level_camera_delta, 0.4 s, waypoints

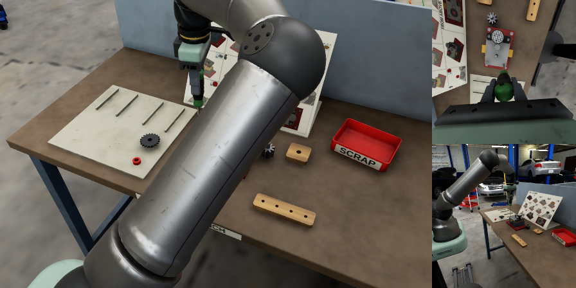R -50 492 699, 0 100 0, -19 0 -98, 33. Camera 741, -1 70 71, 100 1 0

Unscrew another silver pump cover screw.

R498499499500605500467
